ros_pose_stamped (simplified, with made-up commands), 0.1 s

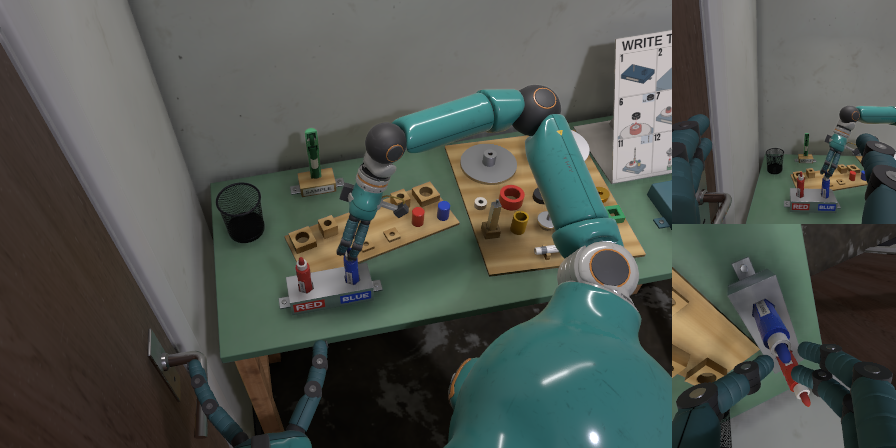R 491 -62 152, 8 41 -91, -55 78 30, 18, tips 0 -18 145, 12 20 147, -12 14 146. L 317 295 428, 77 -63 11, -63 -78 -3, 126, tips 0 75 145, 12 -74 147, -12 -74 147. Base. Camera 11 456 1068, 45 -46 -77, -76 -65 -6
right_pose: {position: {x: 0.4912, y: -0.0619, z: 0.1516}, orientation: {x: -0.275, y: 0.937, z: 0.190, w: 0.101}}
right_gripper: {position: 0.0178}
right_thumb: {thumb_x: 0.0000, thumb_y: -0.0179, thumb_z: 0.1451}
right_index: {index_x: 0.0115, index_y: 0.0203, index_z: 0.1466}
right_middle: {middle_x: -0.0115, middle_y: 0.0137, middle_z: 0.1456}
left_pose: {position: {x: 0.3169, y: 0.2951, z: 0.4280}, orientation: {x: 0.626, y: -0.233, z: 0.705, w: 0.239}}
left_gripper: {position: 0.1261}
left_thumb: {thumb_x: 0.0000, thumb_y: 0.0751, thumb_z: 0.1454}
left_index: {index_x: 0.0115, index_y: -0.0741, index_z: 0.1465}
left_middle: {middle_x: -0.0115, middle_y: -0.0741, middle_z: 0.1465}
base: {forward: 0.0000, left: 0.0000, turn_left: 0.000}

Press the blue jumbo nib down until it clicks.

right_pose: {position: {x: 0.4913, y: -0.0617, z: 0.1521}, orientation: {x: -0.275, y: 0.937, z: 0.190, w: 0.101}}
right_gripper: {position: 0.0275}
right_thumb: {thumb_x: 0.0000, thumb_y: -0.0228, thumb_z: 0.1451}
right_index: {index_x: 0.0115, index_y: 0.0229, index_z: 0.1468}
right_middle: {middle_x: -0.0115, middle_y: 0.0204, middle_z: 0.1461}
base: {forward: 0.0000, left: -0.0001, turn_left: 0.000}
